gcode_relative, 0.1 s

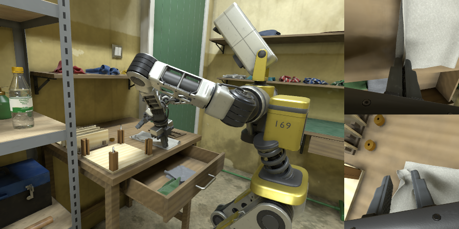R 627 47 869, 46 46 -76, 50 -84 -21, 30. L 419 67 822, 1 -33 -94, -10 -94 33, 2. Base. Camera -130 791 1182, 57 -79 -22, -80 -59 6

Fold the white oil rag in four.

T1 G91 G1 X1.0 Y2.3 Z-2.1 A-1.5 B-1.5 C3.2 S30.0
T2 G91 G1 X0.0 Y0.0 Z0.0 A0.0 B0.0 C0.0 S0.0
